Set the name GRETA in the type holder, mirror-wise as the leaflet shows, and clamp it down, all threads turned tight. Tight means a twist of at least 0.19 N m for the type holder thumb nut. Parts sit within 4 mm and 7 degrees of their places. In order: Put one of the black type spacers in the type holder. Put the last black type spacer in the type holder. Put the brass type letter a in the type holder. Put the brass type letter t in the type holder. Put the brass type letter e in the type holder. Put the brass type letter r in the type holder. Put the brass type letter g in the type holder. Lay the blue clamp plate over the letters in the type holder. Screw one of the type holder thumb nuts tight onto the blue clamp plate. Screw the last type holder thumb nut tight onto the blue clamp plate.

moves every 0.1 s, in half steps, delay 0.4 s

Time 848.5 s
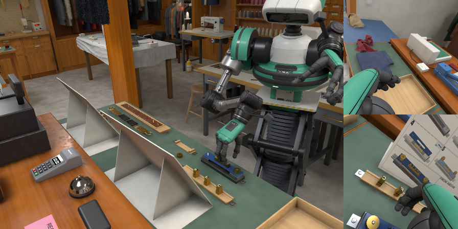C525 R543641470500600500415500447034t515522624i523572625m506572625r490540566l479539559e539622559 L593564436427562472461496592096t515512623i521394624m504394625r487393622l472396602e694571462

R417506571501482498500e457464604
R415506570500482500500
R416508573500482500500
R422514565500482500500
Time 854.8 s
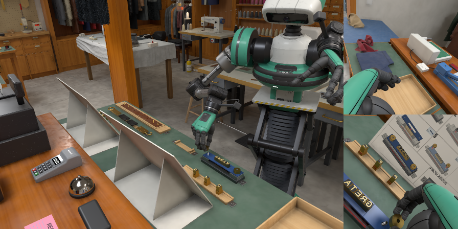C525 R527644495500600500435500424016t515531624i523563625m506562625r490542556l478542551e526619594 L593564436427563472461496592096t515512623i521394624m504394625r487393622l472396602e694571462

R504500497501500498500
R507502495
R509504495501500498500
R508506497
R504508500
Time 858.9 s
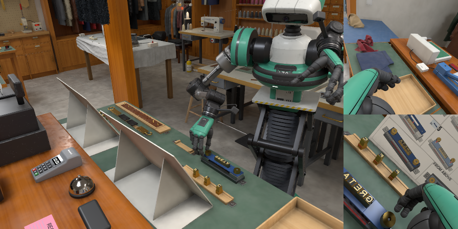C525 R524649494501600500435500424029t515525624i523569625m506568625r490540566l479539560e526619596 L593564437427562471461496592096t515512623i521394624m504394625r487393622l472396602e694571462

R515500552t504505500
R481500553t500501500
R459502536t498499500
R449504504503502499500m499489498
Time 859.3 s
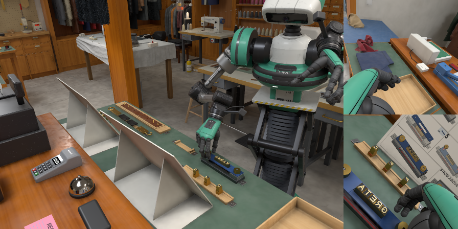C525 R532649490501600500435500424031t514523624i524569625m506569625r490540566l479539560e529622589 L593564436427563472461496592096t515512623i521394624m504394625r487393622l472396602e694571462

R460502472i497492499e491494472
R488500446m500499500
R517498446i500499500m500501500
R543498470i500501500
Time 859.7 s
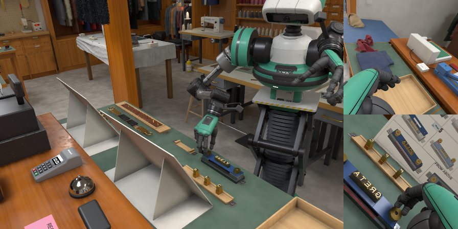C525 R528649498500600499435500424033t516525624i525575626m507571626r490540566l479539560e527620598 L593564436427563472461496592096t515512623i521394624m504394625r487393622l472396602e694571462

R554498499t510507500m500501500
R541500531t512511500
R515500552t504505499
R481500553t500501500
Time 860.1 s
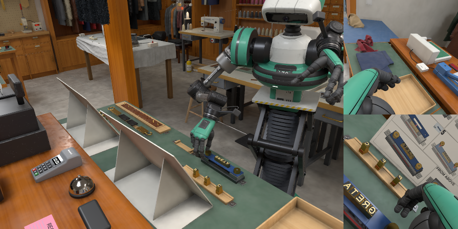C525 R526649490501600501434501425037t504516624i524568625m506569625r490540566l479539560e527620590 L593564437427563472461496592096t515512623i521394624m504394625r487393622l472396602e694571462

R459502536t498499500
R449504504i499496500m499489498
R460502472i498492499m500496499
R488498446m500499500
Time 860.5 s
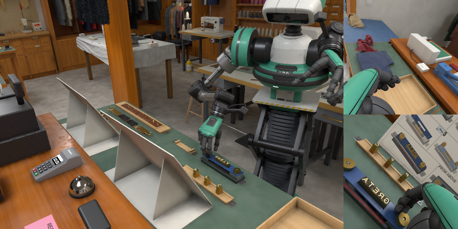C525 R533649494500600499434500424032t517526624i523569625m507575627r490540566l479539560e528621593 L594564436427562472461496592096t515512623i521394624m504394625r487393622l472396602e694571462

R517498446i500499500m500501500
R543498470i500501500
R554498499t510507500m500501500
R543500531t513511500e500500527
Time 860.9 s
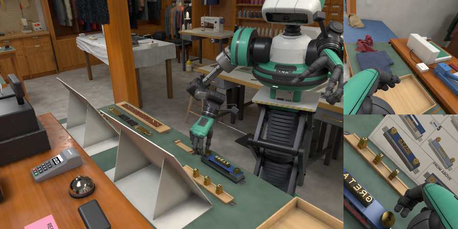C525 R524649494501600500434500425029t515525624i523569625m506568625r490540566l479539560e526619596 L593564437427562471461496592096t515512623i521394624m504394625r487393622l472396602e694571462

R515500552t504505500
R481500553t500501500
R457502535t498499500
R449504504i499496500m499489498
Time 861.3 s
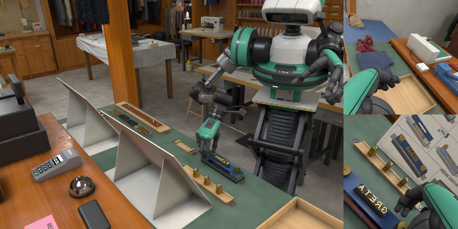C525 R532649490501600500434500424031t514523624i523569625m506569625r490540566l479539560e529622589 L593564436427563472461496592096t515512623i521394624m504394625r487393622l472396602e694571462

R460502472t499499500i498492499
R488498446i500496500m500499500
R520498445i500499500m500501500
R543498470i500501500m500502500
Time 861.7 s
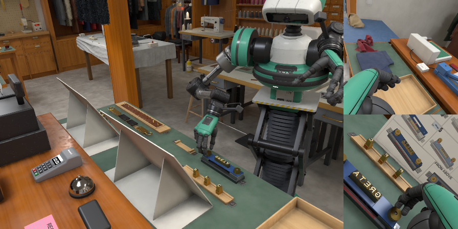C525 R528649498500600500435500424032t515525624i524574626m507571626r490540566l479539560e526619598 L593564436427563472461496592096t515512623i521394624m504394625r487393622l472396602e694571462

R554498499t511507500i500501500
R541500531t513511500
R515500552t504505500
R481500553t499501500
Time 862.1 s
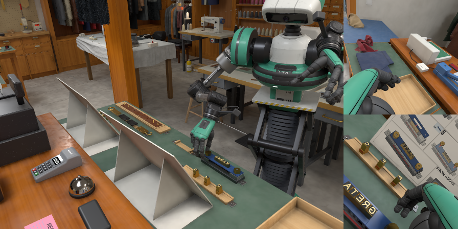C525 R526649490501600501434501425038t504516624i524568625m506568625r490540566l479539560e527620590 L593564437427563472461496592096t515512623i521394624m504394625r487393622l472396602e694571462

R459502536t498499500m499494499
R449504504m499489498
R460502472i498492499
R487498447m500499500
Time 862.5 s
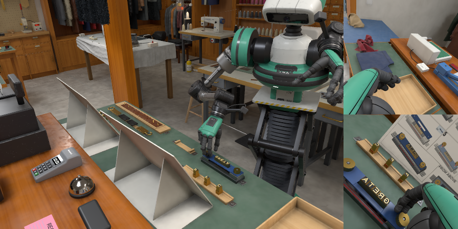C525 R533649495500600499434500424033t517526624i524570626m507578627r490540566l479539560e528621593 L594564436427562472461496592096t515512623i521394624m504394625r487393622l472396602e694571462

R511498445i500499500m500501500
R515498463i500501500m500502500
Rt509508500
Rt514513500
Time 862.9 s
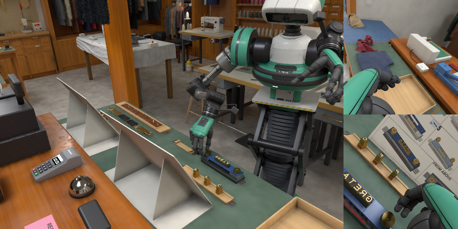C525 R524649494501600500434500425029t515525624i524569625m506568625r490540566l479539560e526619596 L593564437427563471461496592096t515512623i521394624m504394625r487393622l472396602e694571462

Rt516516500
Rt517519499
Rt517522498
R505500494t513525496
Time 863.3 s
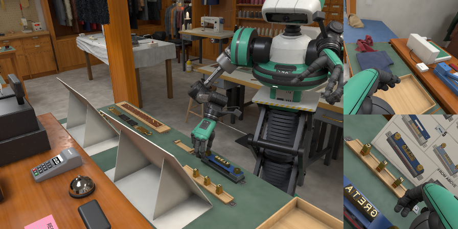C525 R526649489500600501434501424041t504513624i524569625m506569625r490540566l479539560e528621589 L593564437427562471461496592096t515512623i521394624m504394625r487393622l472396602e694571462

R521500501t505523495e500500500
R539500516
R536500541t494496501
R515500556t491489503
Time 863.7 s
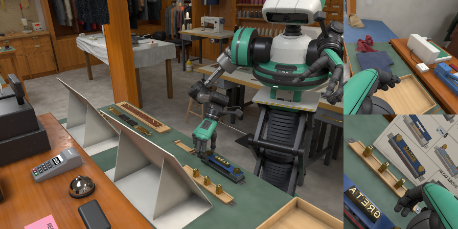C525 R527649489501600500435501424039t520516625i524569625m506570625r490540566l479539560e528621588 L594564437427562471461496592096t515512623i521394624m504394625r487393622l472396602e694571462

R482500551t492488503
R458502533m499493499
R450504503m499489498
R460502472i498491499
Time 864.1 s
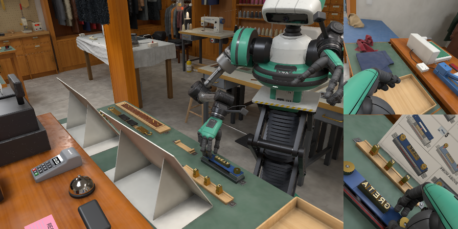C525 R533649493500600500434500425022t521534622i524569625m506572626r490540566l479539560e528622590 L593564436427563472461496592096t515512623i521394624m504394625r487393622l472396602e694571462

R487498447m500499499
R517498446i500499500m500501500
R544498468i500501500
R553498496t509507500
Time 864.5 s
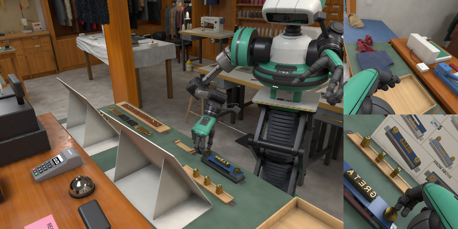C525 R526649497501600500434500425030t516525624i524571626m506569625r490540566l479539560e526618598 L593564436427562472461496592096t515512623i521394624m504394625r487393622l472396602e694571462

R541500531t511511500
R514500553t503504500
R481500553t500501500
R459502536t499499500e480474541
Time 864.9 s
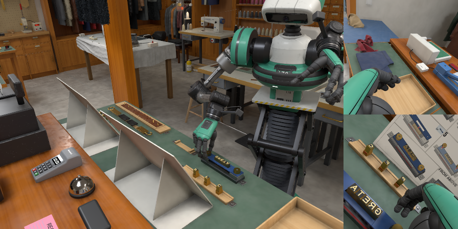C525 R530649489501600500435501424036t511518625i524569625m506569625r490540566l479539560e528621589 L593564437427563472461496592096t515512623i521394624m504394625r487393622l472396602e694571462

R450504503t499499500m500490498
R460502472t499499500i498492499m500496499
R487498447m500499500
R519498447i500499500m500501500
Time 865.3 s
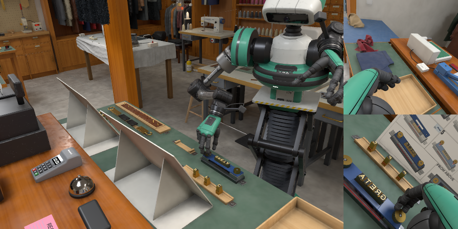C525 R531649497500600499435500424035t516525624i525575626m506575626r490540566l479539560e527620596 L593564436427563472461496592096t515512623i521394624m504394625r487393622l472396602e694571462

R543498470i500501500
R555498497t510507500
R541500531t512511500
R514500553t504505499
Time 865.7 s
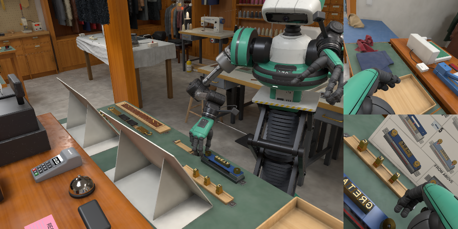C525 R525649492501600501434501425033t509520624i523568625m506568625r490540566l479539560e526619593 L593564437427563472461496592096t515512623i521394624m504394625r487393622l472396602e694571462

R479500552t500501500
R459502536t498499500
R450504503i499496500m499490498
R460502472i498492499
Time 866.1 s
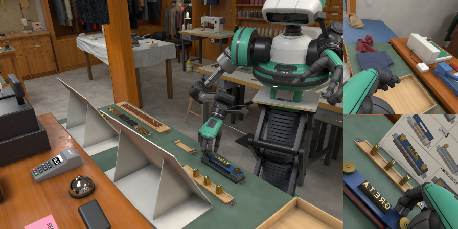C525 R533649491501600500434500424030t516524624i523569625m506569625r490540566l479539560e528622590 L593564436427563472461496592096t515512623i521394624m504394625r487393622l472396602e694571462

R487498447m500499500
R519498447i500499500m500501500
R543498470i500501500
R555498497t510507500e509508491
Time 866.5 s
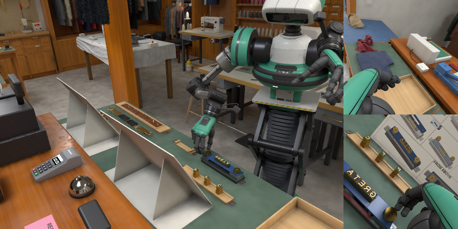C525 R527649497501600500434500424031t515525624i524572626m506569625r490540566l479539560e526619598 L593564436427562472461496592096t515512623i521394624m504394625r487393622l472396602e694571462

R541500531t512511500
R513500553t504504500
R481500553t500501500
R459502536t498499500
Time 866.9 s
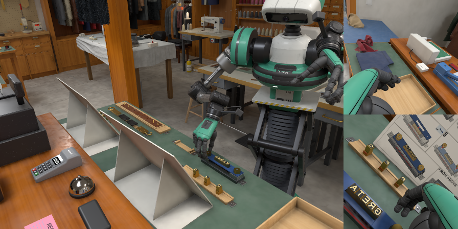C525 R529649490501600500434501424036t510518625i523569625m506569625r490540566l479539560e528621589 L593564437427563472461496592096t515512623i521394624m504394625r487393622l472396602e694571462

R450504503m499490498
R457504473i498491499
R487498447m500499500
R519498447i500499500m500501500
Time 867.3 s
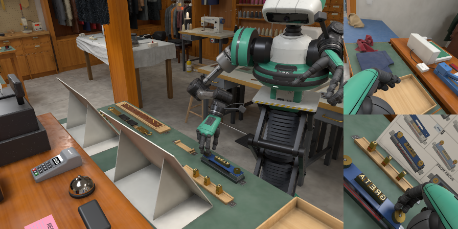C525 R531649497500600499435500424035t516525624i526576626m506575626r490540566l479539560e527620596 L593564436427563472461496592096t515512623i521394624m504394625r487393622l472396602e694571462

R544498468i500501500
R555498497t510507500
R543498530t514511500
R514500553t505505499
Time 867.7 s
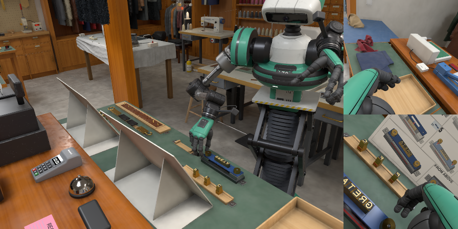C525 R525649492501600501434501425033t509520624i524568625m506568625r490540566l479539560e526619593 L593564437427563472461496592096t515512623i521394624m504394625r487393622l472396602e694571462

R479500552t500501500
R456502537t498499500e477474542
R447504504m499489497
R454508476m500493498
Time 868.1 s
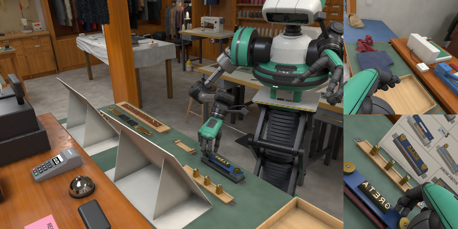C525 R533649493500600500434500424030t517525624i524569625m506572626r490540566l479539560e528622590 L593564436427562472461496592096t515512623i521394624m504394625r487393622l472396602e694571462

R485508448m500499500
R517500446m500501501
R543498470
R555498497t511506500
